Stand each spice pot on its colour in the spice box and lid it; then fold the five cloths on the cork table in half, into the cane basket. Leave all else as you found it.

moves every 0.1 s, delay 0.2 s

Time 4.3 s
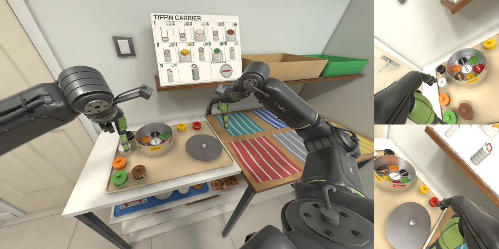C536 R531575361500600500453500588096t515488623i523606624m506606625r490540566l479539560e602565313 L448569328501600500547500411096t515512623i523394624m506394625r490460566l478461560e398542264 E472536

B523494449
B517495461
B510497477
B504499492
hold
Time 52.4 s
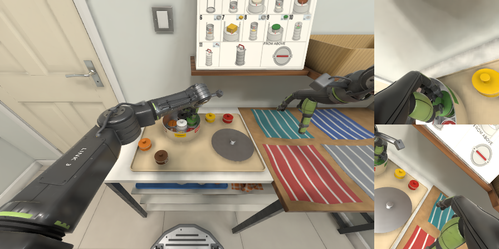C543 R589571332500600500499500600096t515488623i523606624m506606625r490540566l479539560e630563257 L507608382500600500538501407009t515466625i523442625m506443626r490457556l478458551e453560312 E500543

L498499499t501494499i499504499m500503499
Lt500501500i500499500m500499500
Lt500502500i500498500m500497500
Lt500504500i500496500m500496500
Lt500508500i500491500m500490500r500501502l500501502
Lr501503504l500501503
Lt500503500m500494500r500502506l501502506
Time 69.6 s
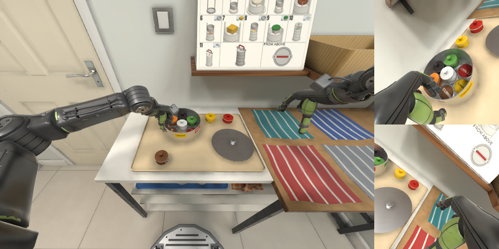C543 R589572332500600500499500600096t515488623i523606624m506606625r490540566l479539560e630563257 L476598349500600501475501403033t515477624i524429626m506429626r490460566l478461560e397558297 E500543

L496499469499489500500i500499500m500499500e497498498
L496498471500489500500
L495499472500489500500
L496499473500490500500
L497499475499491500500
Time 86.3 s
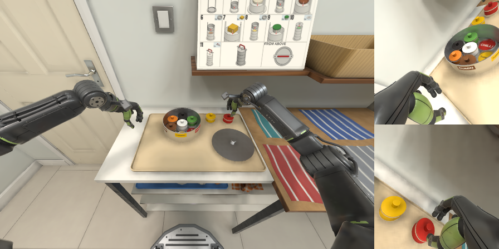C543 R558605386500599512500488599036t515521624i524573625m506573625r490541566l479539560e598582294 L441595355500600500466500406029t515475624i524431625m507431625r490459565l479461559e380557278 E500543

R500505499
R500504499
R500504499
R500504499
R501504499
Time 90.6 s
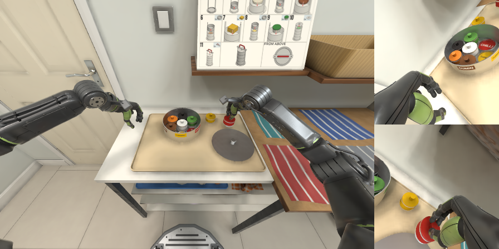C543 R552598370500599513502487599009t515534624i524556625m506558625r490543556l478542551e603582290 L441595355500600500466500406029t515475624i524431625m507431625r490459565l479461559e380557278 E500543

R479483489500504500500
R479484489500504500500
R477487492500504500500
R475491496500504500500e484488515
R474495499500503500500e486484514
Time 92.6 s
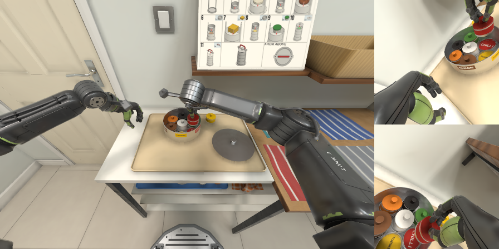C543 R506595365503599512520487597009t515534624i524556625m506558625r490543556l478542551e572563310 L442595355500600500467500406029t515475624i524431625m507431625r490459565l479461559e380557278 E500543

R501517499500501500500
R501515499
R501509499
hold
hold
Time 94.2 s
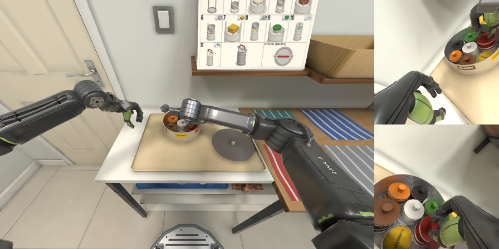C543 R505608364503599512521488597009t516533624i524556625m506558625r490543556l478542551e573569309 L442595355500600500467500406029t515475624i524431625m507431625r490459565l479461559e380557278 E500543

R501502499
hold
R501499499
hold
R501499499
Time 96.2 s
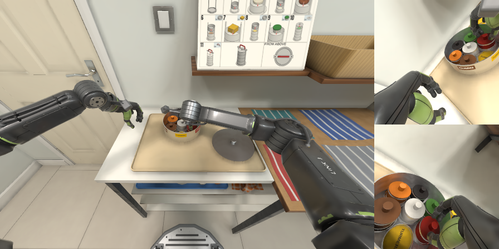C543 R505609364503599512521488597029t515525624i524568625m506569626r490541563l478540557e573569309 L442595355500600500466500406029t515475624i524431625m507431625r490459565l479461559e380557278 E500543

hold
Rr500499501l501500501
Rr500499501
R501498499
R501491499r500500501
R501484499i500501500m500501500
R501481499
R502482499t499499500l500499501
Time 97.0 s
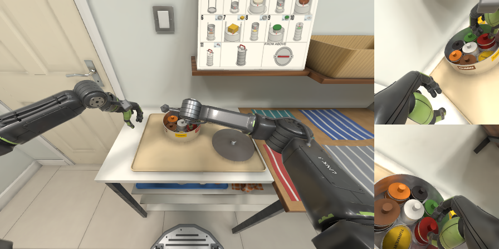C543 R505606364503599512521487597029t515525624i524569625m506569626r490540566l479540559e573567310 L442595355500600500467500406029t515475624i524431625m507431625r490459565l479461559e380557278 E500543

R505484501500498500500
R510488504500497500500m500501500
R516493507500496501500t500499500
R520497509500494501500t500499500i499501500
R523499511500493500500
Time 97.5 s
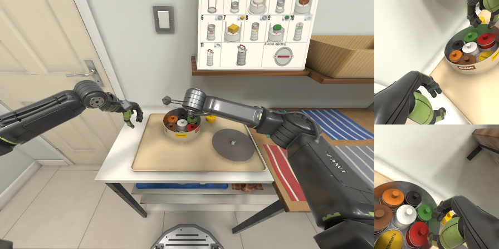C543 R509599366502599512517488598031t515524624i524569625m506570626r490540566l479539560e577563309 L442595355500600500466500406029t515475624i524431625m507431625r490459565l479461559e380557278 E500543

R524500512500492500500t500499500i500502500m500501500
R524499512500492500500i500501500
R524499511500493500500t500498500i500501500m500501500
R525498512501493501500
R524499512500493501500i500501500m500501500
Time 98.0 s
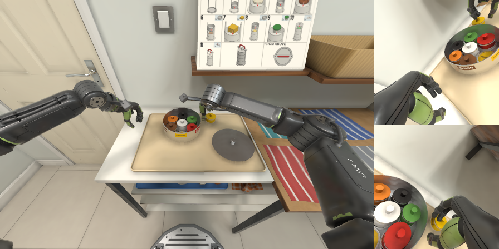C543 R522599374500599512501488599034t515522624i524571625m506571626r490540566l479539560e588563305 L442595355500600500466500406029t515475624i524431625m507431625r490459565l479461559e380557278 E500543

R522500512500493500500
R519500512500493500500
R514502514
R509504516
R505505516
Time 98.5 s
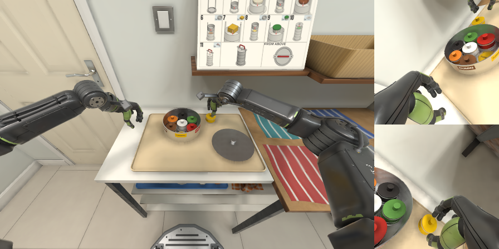C543 R532600381499599512491488599035t515522624i524572625m506572626r490540566l479539560e594563302 L441595355500600500467500406029t515475624i524431625m507431625r490459565l479461559e380557278 E500543

R504505515
R503507512
R503509508
R502506503
hold
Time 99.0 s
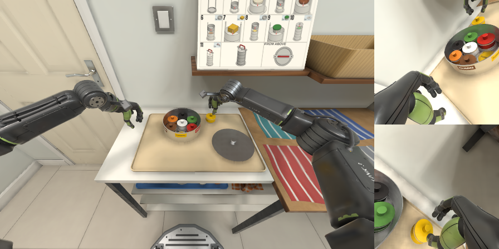C543 R534605389499599512491488599035t515522624i524572625m506572626r490540566l479539560e591564303 L442595355500600500466500406029t515475624i524431625m507431625r490459565l479461559e380557277 E500543

hold
hold
R499501498
R498503498
R498504498
R499504498
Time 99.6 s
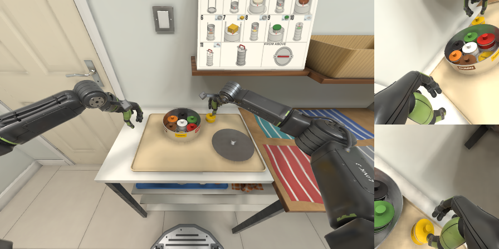C543 R533606388499599512491488599035t515522624i524572625m506572626r490540566l479539560e591565303 L441595355500600500466500406029t515475624i524431625m507431625r490459565l479461559e380557278 E500543

R500504498
R500504498
R500504498
R500505499
R501505499
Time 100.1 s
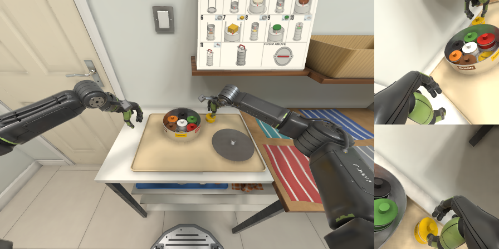C543 R533608388499599512491488599035t515522624i524572625m506572626r490540566l479539560e591566303 L441595355500600500467500406029t515475624i524431625m507431625r490459565l479461559e380557278 E500543

R501503499
hold
hold
Rt500505500i500495500m500494500
hold
Ri500495500m500494500
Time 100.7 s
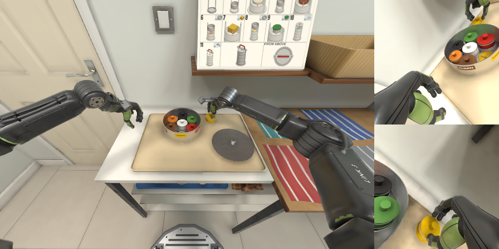C543 R533610388499599512491488599034t515522624i524571625m506571626r490540566l479539560e591567303 L441595355500600500466500406029t515475624i524431625m507431625r490459565l479461559e380557278 E500543

Rt500504500i500495500m500494499
Rt500504500i500495500m500494500
Rt500504500i500495500m500494500
Rt500504500i500495500m500495500
Rt500504500i500495500m500494500
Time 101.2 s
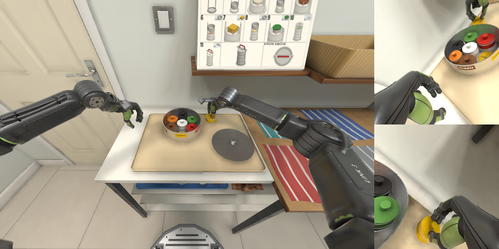C543 R533610388499599512491488599017t515529624i524563625m506561626r490540566l479539560e591567303 L441595355500600500466500406029t515475624i524431625m507431625r490459565l479461559e380557278 E500543

Rt500504500i500495500m500494500
Rt500499500i500494500m500500499
Ri500494500
Rt500506498i500498499m500495498l500500499
Rt501512497i499498498m499493498r500500497l500501498
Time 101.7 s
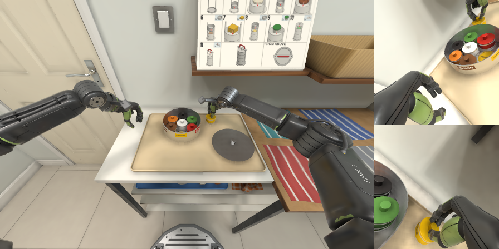C543 R533610388499599512491488599013t515530625i524556626m507558625r490540566l479539560e591567303 L441595355500600500466500406029t515475624i524431625m507431625r490459565l479461559e380557278 E500543

Rl501500497
Rt501512497i499497498r500500497l501501497
Rm500494498r500500497
Rt501510498i499495499r500500497l501500498
Rr500500497l500500498
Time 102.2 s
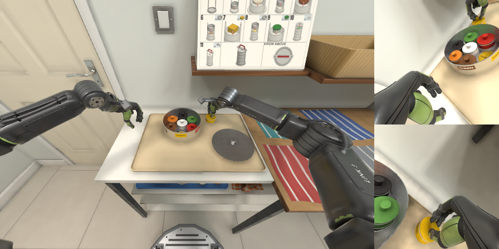C543 R533610388499599512491488599010t515532624i524557625m506557626r490540562l479540556e591567303 L441595355500600500466500406029t515475624i524431625m507431625r490459565l479461559e380557278 E500543

Rr500500497l500500498
R501497499
R502491497t500510497r500501497l500501498
R503485494
R503485490501499500500
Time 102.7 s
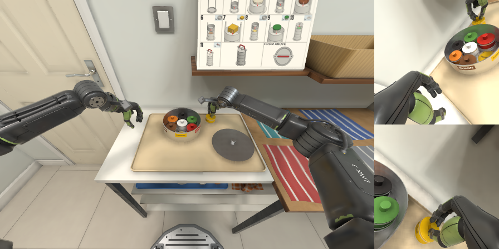C543 R533609387499599512491488599010t516532625i524557626m506556626r490540559l479540553e591567303 L441595355500600500466500406029t515475624i524431625m507431625r490459565l479461559e380557277 E500543

R502488487500498500500m500493497r499501499l500501498
R503491484500497500500t500512497i499495498
R502493481500497500500t500513496m499492496
R503494480500497500500t500514496i499494498r500501499e512503492
R502493479500496500500
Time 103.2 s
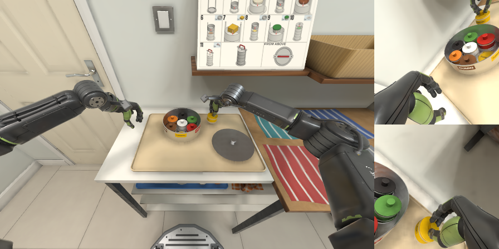C543 R534603380498599512487487598010t515532625i524557625m507556626r490542557l478541551e597565300 L441595355500600500466500406029t515475624i524431625m507431625r490459565l479461559e380557277 E500543

R502493478499496500500r500501499
R502493477499497500500
R502492477500497500500
R500491478500495500500
R497488479500492500500
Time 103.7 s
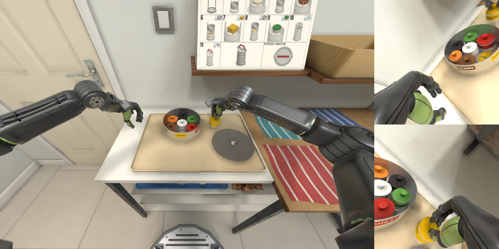C543 R535600369498599512481488597009t515532625i524556626m506556626r490543556l478541551e604564295 L441595355500600500466500406029t515475624i524431625m507431625r490459565l479461559e380557278 E500543

R494484481500490500500
R491482481500489501500
R488482482500489501500
R485485485499488500500
R482488489499488500500
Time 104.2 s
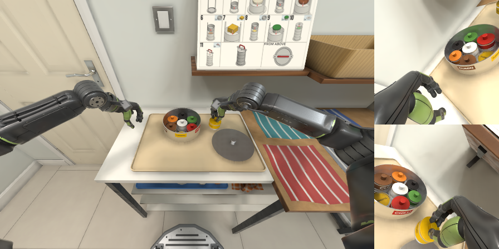C543 R531592358495599512464487592009t515532625i524556626m506556626r490543556l478541551e608561292 L441595355500600500466500406029t515475624i524431625m507431625r490459565l479461559e380557278 E500543

R477493495500488500500
R474497499500488500500
R472499501500487500500
R472498501500488500500
R473498500500488501500
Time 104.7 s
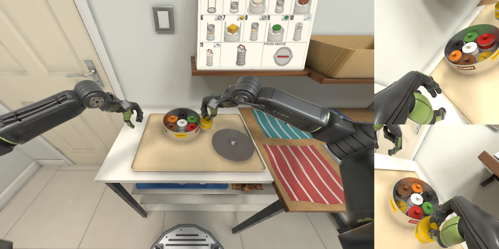C543 R518589356493599510443488581009t515532625i524556626m506556626r490543556l478541551e602560297 L441595355500600500467500406029t515475624i524431625m507431625r490459565l479461559e380557278 E500543

R474499500500488501500
R475499500501489500500
R475499500501489500500
R476498501500489500500
R477498501500489501500
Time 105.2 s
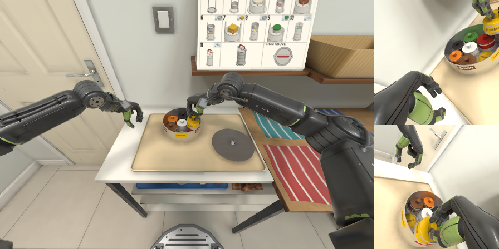C543 R503589356491599508426488567009t515532625i524556626m506556626r490543556l478541551e593561303 L442595355500600500467500406029t515475624i524431625m507431625r490459565l479461559e380557278 E500543

R478499500500490501500t499514496m500491496
R481502500500491500500
R487506500501494500500e492491504
R494511499e500486501
R499515499e501494500
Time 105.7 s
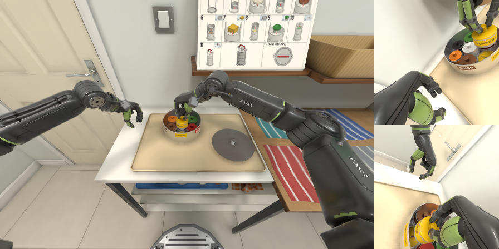C543 R492592357490599507416488553009t515532625i524556626m506556626r490543556l478541551e584559307 L442595355500600500467500406029t515475624i524431625m507431625r490459565l479461559e380557277 E500543

R501518499e500503500
R501518499e499509500
R501518499
R501517499
R501514499500499500500
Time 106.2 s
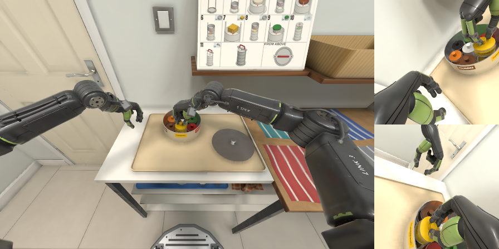C543 R491601357489599507416487553009t515532625i524556625m506556626r490543556l478541551e585561307 L442595355500600500466500406029t515475624i524431625m507431625r490459565l479461559e380557278 E500543

R501507499
hold
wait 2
R501500499
R501502499500500499500
R502503499500500498500
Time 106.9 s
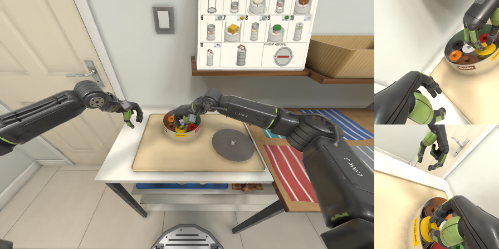C543 R491605357489599506415487552009t515532625i524556625m506556626r490543556l478541551e585563306 L442596355500600500467500406029t515475624i524431625m507431625r490459565l479461559e380557278 E500543

R501502499
R501503499
R501504499499500500500
R501503499t501513496i498495498m499491495
R500502498
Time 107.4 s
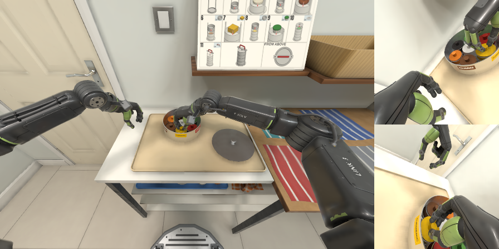C543 R492608357491599506415489552009t515532625i524556625m506556626r490543556l478541551e584564307 L442596355500600500467500406029t515475624i524431625m507431625r490459565l479461559e380557278 E500543

R501503499
R501503499
R501502499
hold
hold
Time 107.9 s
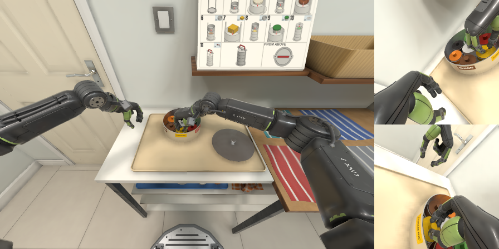C543 R492609357491599506415489552009t515532625i523556625m506556625r490543556l478541551e584565307 L442595355500600500466500406029t515475624i524431625m507431625r490459565l479461559e380557278 E500543

R501499499
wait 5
Rt500507498i500497499m500495498
Rt500501500i500499500m500499500
Rt500498500i500502500m500502500
Rt500496500i500504500m500504500
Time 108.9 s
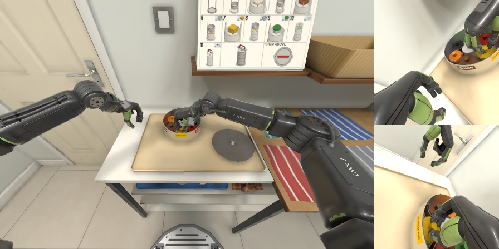C543 R491609357491599505415490552010t515532625i524557625m506556625r490543556l478541551e584565307 L442596355500600500466500406029t515475624i524431625m507431625r490459565l479461559e380557278 E500543

Rt500491500i501512500m500511500r500499502l500499501
Rt500493500i500511500m500512500r500499504l500499503
Rt500498500i500507500m500508500l501498506
Ri499501500m500502500r500499506
Ri500499500l500500502
